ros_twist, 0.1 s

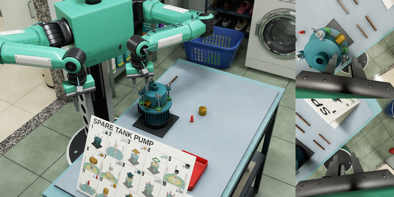R 518 -313 260, -1 -1 -100, -16 -99 1, 32. L 506 -40 216, 0 0 -100, -48 -88 0, 38. Base. Camera 1564 -676 1123, -67 42 -61, 56 83 -4

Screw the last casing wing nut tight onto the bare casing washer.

right_twist: {linear: {x: 0.000, y: 0.000, z: 0.000}, angular: {x: 0.00, y: 0.00, z: 0.00}}
right_gripper: {position: 0.032}
left_twist: {linear: {x: 0.000, y: 0.000, z: 0.000}, angular: {x: 0.00, y: -0.04, z: 2.03}}
left_gripper: {position: 0.038}
cmd_vel: {linear: {x: 0.000, y: 0.000}, angular: {z: 0.00}}
